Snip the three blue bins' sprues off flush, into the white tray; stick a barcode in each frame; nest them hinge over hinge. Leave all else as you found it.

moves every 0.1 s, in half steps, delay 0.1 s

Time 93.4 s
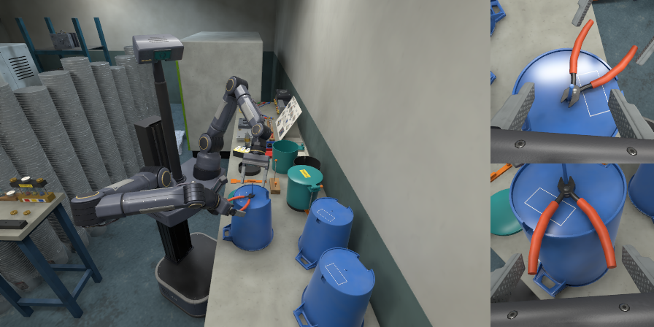C532 R492665429551570551571500429106e385625383 L510652449483576438403500526079e491578552

hold
L499496504
hold
hold
R499486502 L500494506
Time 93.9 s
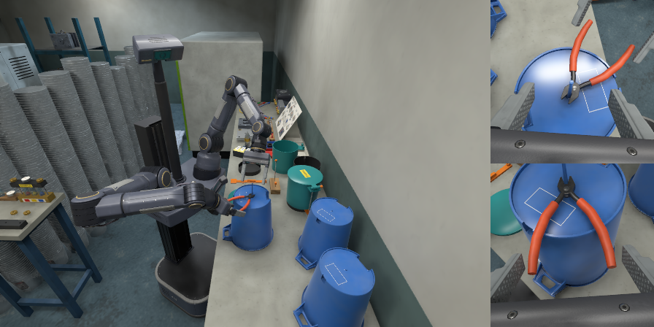C532 R492665429551570551571500429106e385625383 L511651450483576438403500526079e490577553

R499472502 L502488512
R499466502 L503482518
R499468504500500500460 L502478520
R506476505498496501460 L501482516499498498500
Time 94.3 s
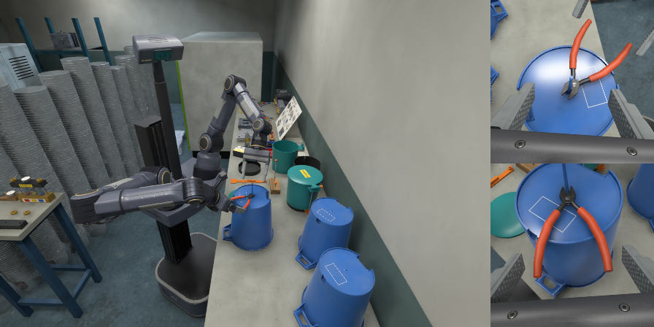C532 R492659429551570551571500429106e385623384 L511648453483576438403500526079e488577556

R512486505499490502460 L501488510
R523496508499482504500 L500494506
R532500509497478505460
R537500512496474507460
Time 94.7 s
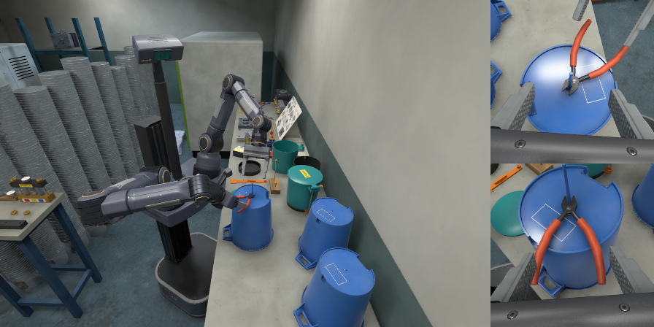C532 R496658430542572556579501438066e395624382 L511646454484577438403501525079e487576557

R537500512496474507468
R534504511495476506500
R526508509495482506500
R514512506497490503500
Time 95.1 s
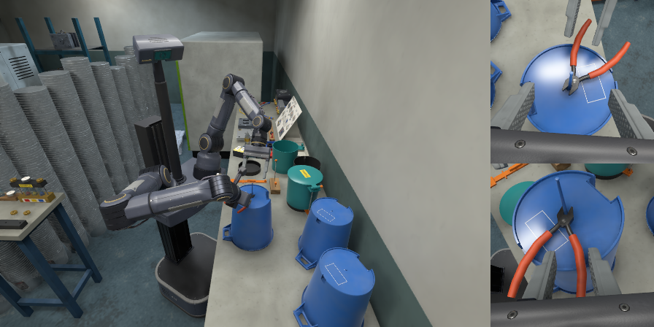C532 R504659431528575560588504453034e411626381 L512646454484577438403501525079e487576557

R507516504498494501500
R501518502
R499518502
R498514501
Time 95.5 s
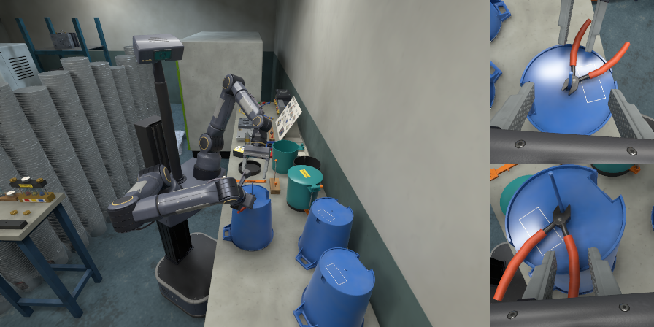C532 R505663432527576560589504455034e413629381 L511646454484577438403501525079e487576557

R498508501
R499502502
hold
R499500502500500500466
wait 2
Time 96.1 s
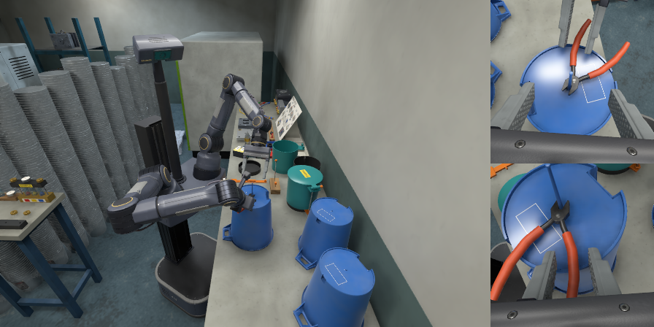C532 R505664432527575560589504455034e413629380 L511646454484577438403501525079e487576557

hold
hold
hold
hold
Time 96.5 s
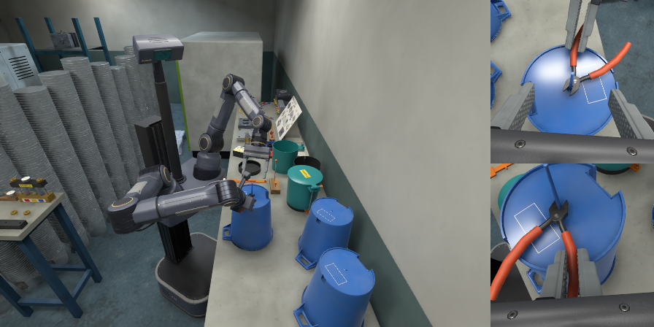C532 R505664432527575560589504455011e413629380 L511646454484577438403501525079e487576557

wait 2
R499498502
hold
R496494501
R493488496501498498500
R488486489502494491500
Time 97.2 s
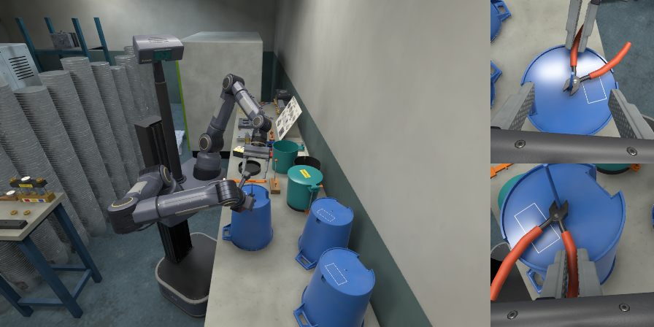C532 R505664431527576560589504455011e413629380 L511646454484577438403501525079e487576557

R484490482501492489500
R482492480501492489500
R482494482503492489500
R489496491502494493500
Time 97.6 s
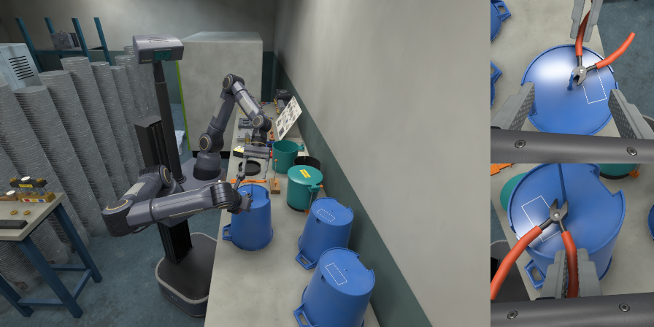C532 R501661427529573562592497460011e407633379 L511646454484577438403501525079e487576557

R493496496501496498500
hold
hold
hold
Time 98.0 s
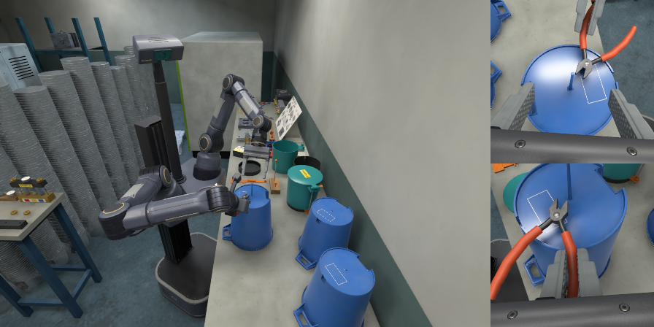C532 R500661426529571564593496463011e407633379 L511646454484577438403501525079e487576557

R504500507500502500500
R510502514499504498500
R516502520499506498500
R520502523
R518500520500502500500
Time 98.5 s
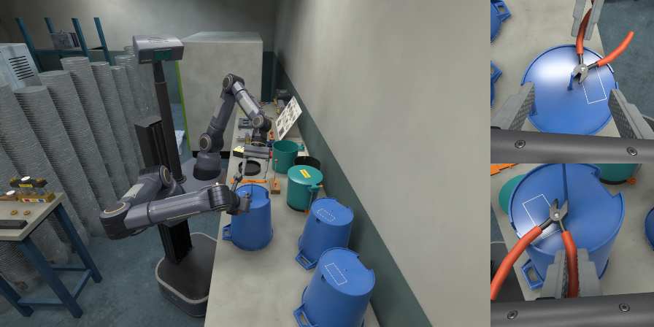C532 R503662429532571563591495460011e409633379 L511646454484577438403501525079e487576557

R515500514500502500500
R508502512
R502504508500502500500
R499504504500506500500
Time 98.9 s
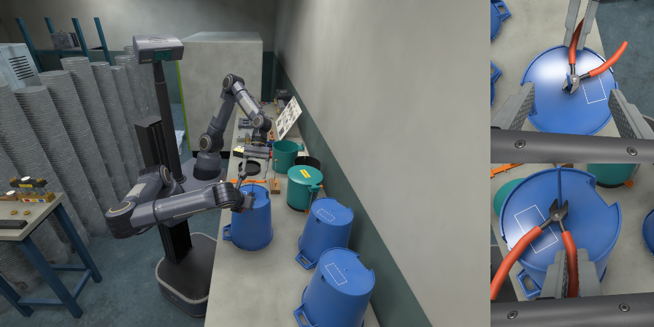C532 R506663432532571562591495459011e411633379 L511646454484577438403501525079e487576557

R497504503499510498500
R495502504499512498500
R493500504498512499500
R494500502496508501500
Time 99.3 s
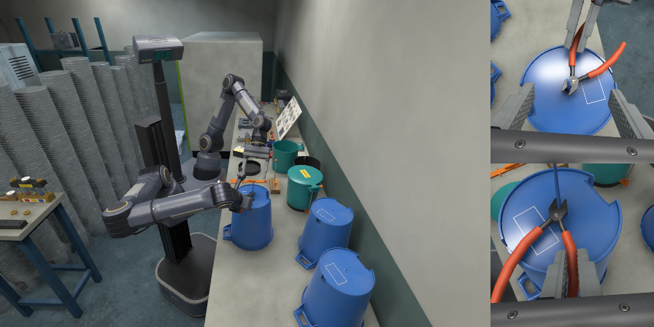C532 R505663432536571560588495453011e407631379 L511646454484577438403501525079e487576557

hold
R501500502496502501500
R501500502496500501513
hold
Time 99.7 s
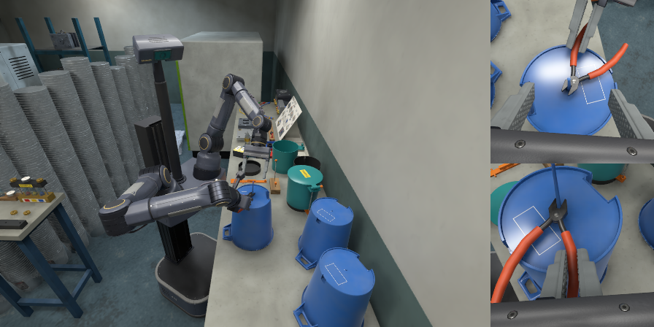C532 R505663432537572558587495450011e407630380 L511646454484577438403501525079e487576557

hold
hold
hold
hold
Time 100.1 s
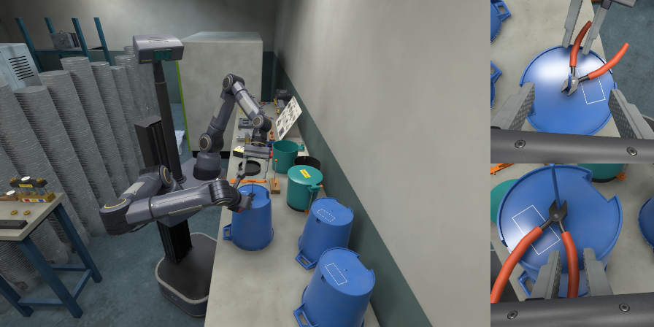C532 R505663432537573558587495451024e408630380 L511646454484577438403501525079e487576557

L499500502500500500470
R499490502 L498504499
R499482502500500500540 L496508495
R496476501500502500540e495480506 L495512491
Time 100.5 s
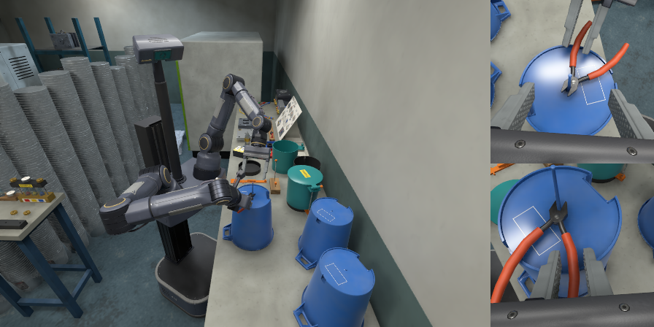C532 R505662432537573558587495451024e407629380 L511647453484577438403500525079e487576556

R492476500500504500540 L497516489
R481480499502510501540 L497520489
R472488498504514501540 L494520487e521510487
R465492496504518501540 L494518485e521510487
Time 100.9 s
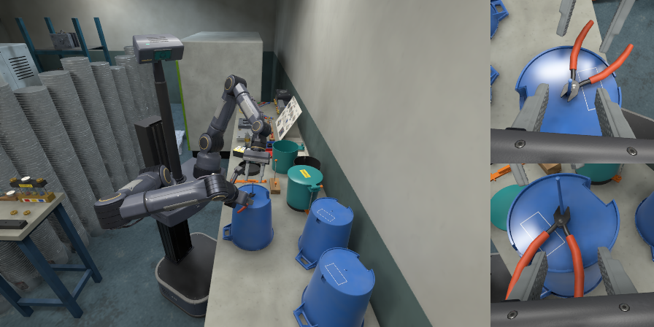C532 R501658431541572556583496445064e402625381 L510651450484577438403500525049e490577554

R463496494506522500540 L496520487500502500485e518508482
R463498494506522500540 L496518487
R465500496504518501532 L495516489500500500486
R474504497502514499500 L498512492
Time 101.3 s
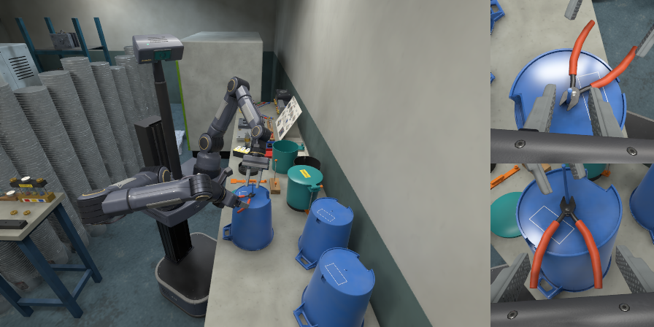C532 R494658430549570552574499432107e389622383 L510656447484577438403500526022e493579550

R484508501502508499500 L499508496
R492516500502504499500
R498524501 L499500502498500501478
R499528502
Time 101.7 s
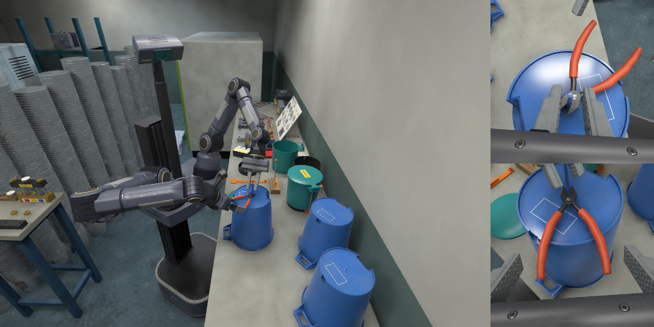C532 R492661429551569551571500429110e385623384 L510657446484576438403500526008e494579549

R499526504 L499498502500500500500
R499516502
hold
R499500502
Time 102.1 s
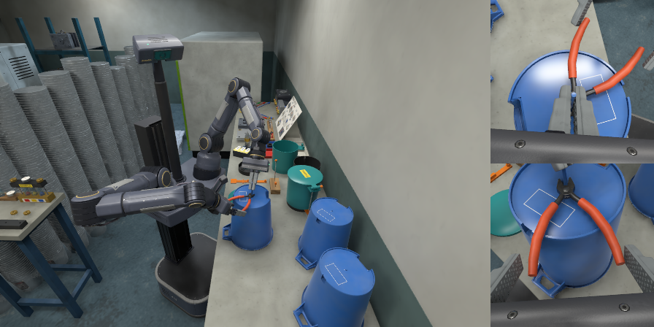C532 R492665429551569551571500429110e385625383 L510657446484577438403500526003e494579549

R499498502500500500460
R499498502500500500460
R499498502500500500460
hold
R499498502500500500460
R499498504500500500490
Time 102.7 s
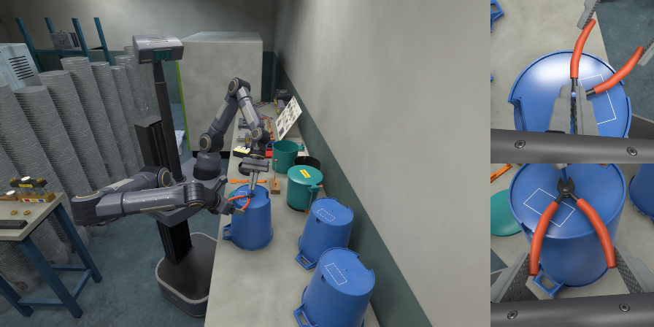C532 R492665429551569551571500429080e385625383 L510657446484577438403500525003e494579549

R501500504500500500527
hold
hold
hold
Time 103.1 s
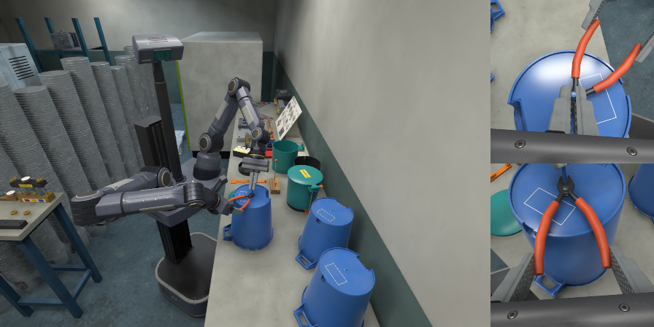C532 R492665429551569551571500429086e385625383 L510657446484577438403500525003e494579549

R499498502
hold
hold
L499496502
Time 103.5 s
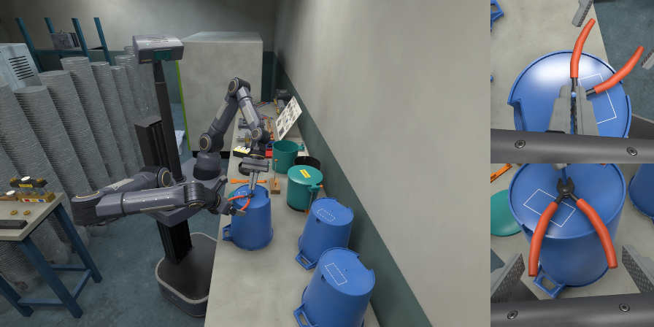C532 R492665429551569551571500429106e385625383 L510657446483577438403500526003e494579549

L499494502
L499492502
hold
L499494504
hold
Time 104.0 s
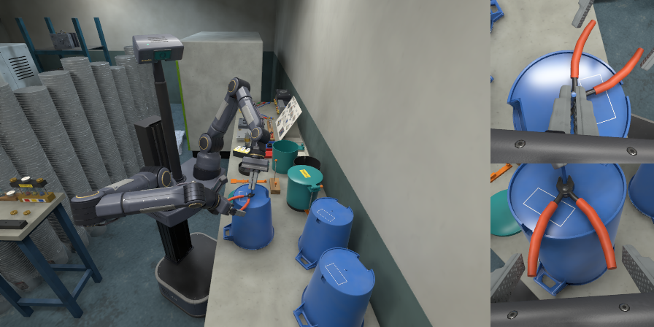C532 R492665429551569551571500429106e385625383 L509656446483577438403500526003e494579549

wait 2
L501500502
L499502502500500500540
L499502502500500500540
L499500502500500500540
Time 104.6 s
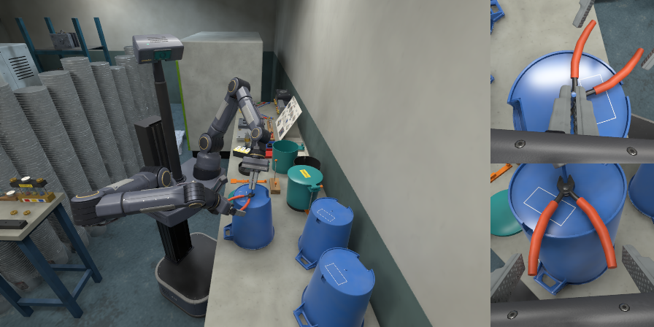C532 R492665429551569551571500429106e385625383 L510657446484577438403500526003e494579549

L499498502500500500540
L499500502500500500540
L499500502498500501540
L499498502498500501537
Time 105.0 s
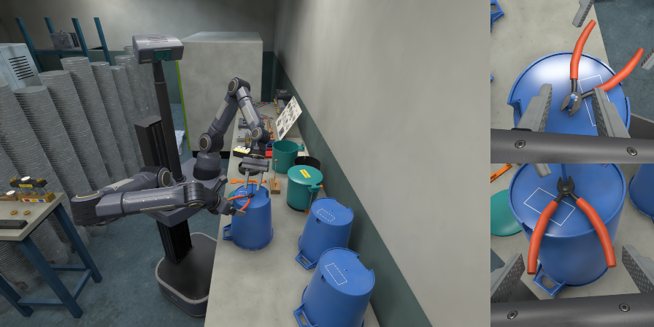C532 R492665429551569551571500429106e385625383 L510657446484577438403500526043e494579549

L499498502500500500500
hold
hold
L499498504
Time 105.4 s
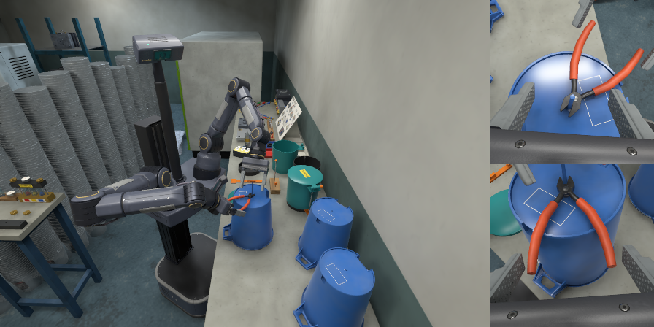C532 R492665429551569551571500429106e385625383 L509657446483576438403500526080e494579549

L500494508
L502488512
L503480518
L504474522
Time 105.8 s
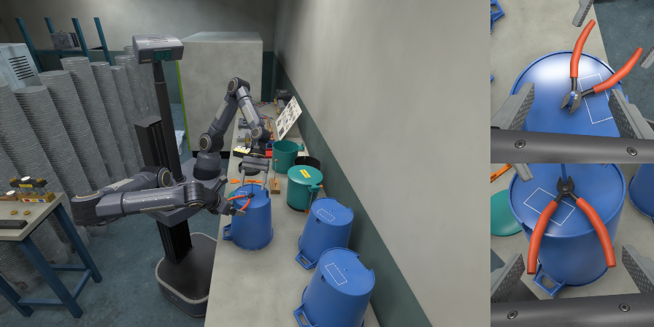C532 R492665429551569551571500429106e385625383 L510655447483577438403500526080e493578551

L504476520
L502484514
L500492508
hold
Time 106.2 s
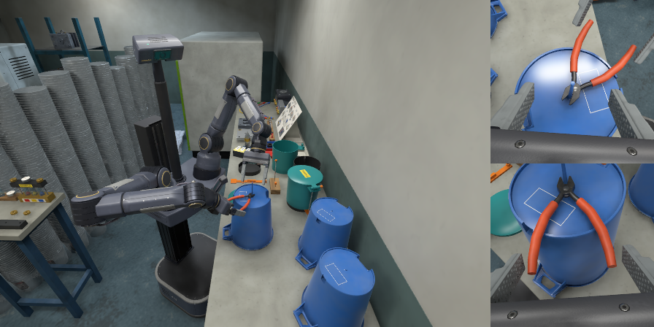C532 R492665429551569551571500429106e385625383 L511651450483576438403500526080e490577554

hold
hold
R499484502
R499470502
R499466502
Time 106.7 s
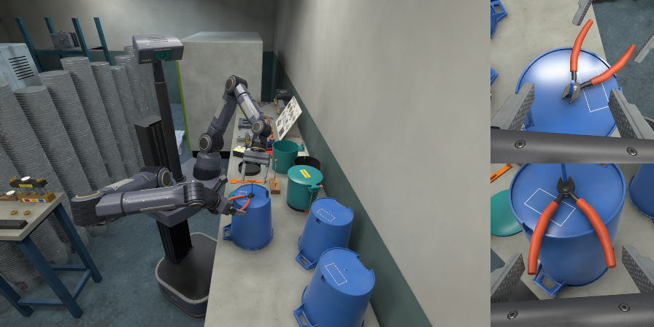C532 R492663429551569551571500429106e385624383 L511651451483576438403500526080e490577554

R501468504500498500460
R506476505498496501460
R512486507497490503460
R524494510497482505500
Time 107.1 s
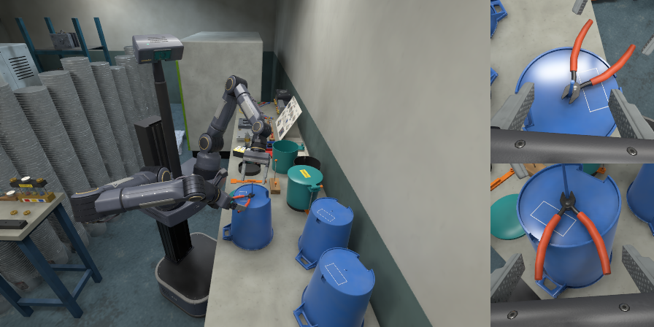C532 R493658429549570551572500431103e388622383 L511651451483576438403500526080e490577554

R533500511497478505460
R536502510495474506460
R537502512494472508467
R533502511496476507500
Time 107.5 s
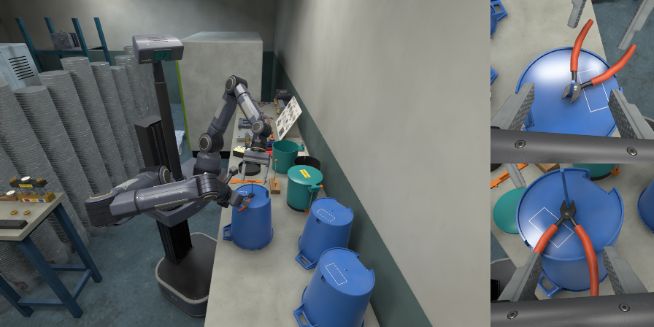C532 R500658431536573557583502445065e405625381 L511651451484577438403500526080e490577554

R524506510497482505500
R514512506497488503500
R507518504498494501500
R501518504
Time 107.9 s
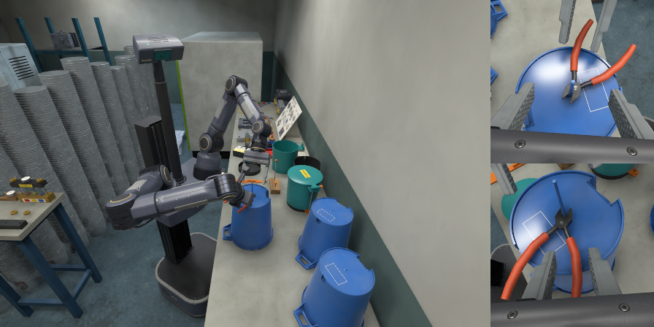C532 R505660433526576559589504456034e414627381 L511651451483576438403500526080e490577554

R498518501
R498514501
R499508502
hold
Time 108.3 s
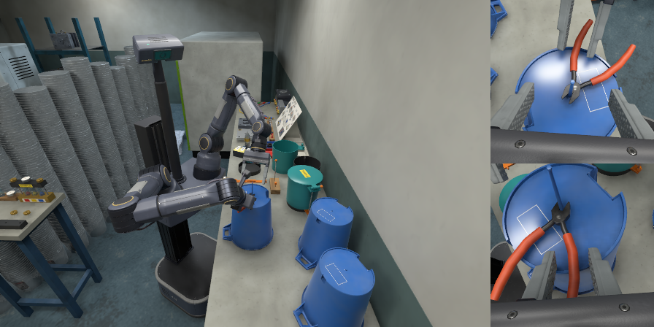C532 R505663433526576560590504456034e413629381 L511651451483576438403500526080e490577554

hold
R499498502500500500466
hold
hold
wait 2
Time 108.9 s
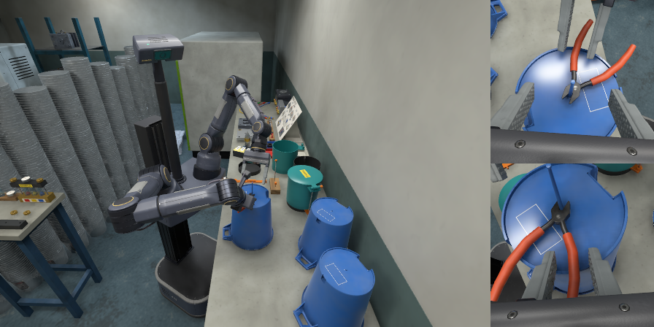C532 R505664433526576560590504456023e413629381 L511651451483576438403500526080e490577554

hold
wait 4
R498496501
R498492499
R495488497
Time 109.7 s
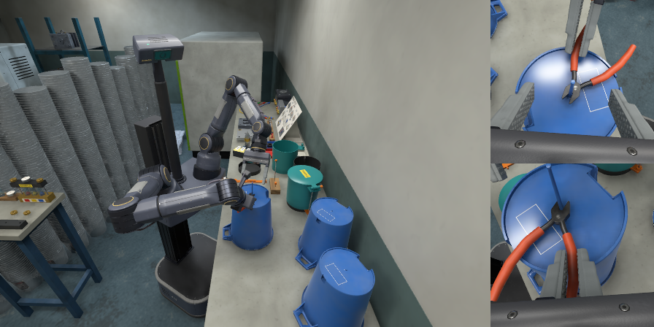C532 R505663432526576560590504456011e413628381 L511651451483576438403500526080e490577554

R493488498
R493490498
R493492498
hold
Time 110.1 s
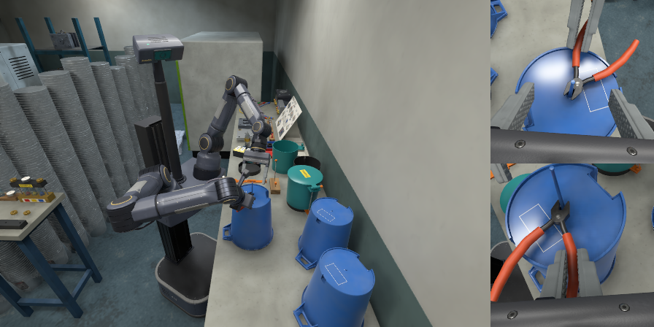C532 R504661432526576560590504456011e412628381 L511651451483576438403500526080e490577554

hold
hold
R501498502501498498500
R501500502501496496500
R502500501502494493500
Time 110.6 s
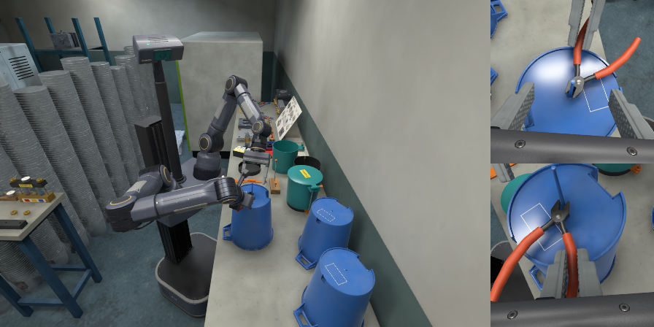C532 R504661431527575560590503457011e412629380 L511651451483576438403500526080e490577554

R503500503503492491500
R506500505503492491500
R506500505502494493500
R506500507
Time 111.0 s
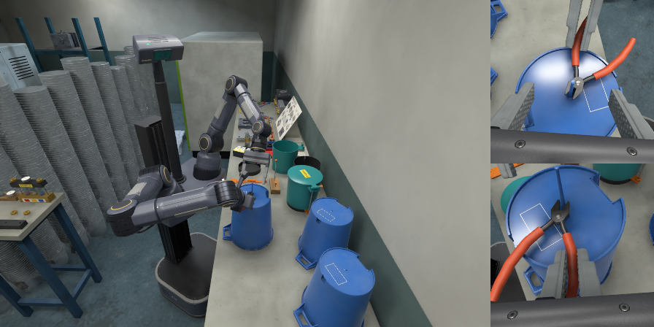C532 R505662432528572563592498462011e413632380 L511651451483576438403500526080e490577554

R505502509499500498500
R502504508
R499504504500502500500
R497502503502506499500
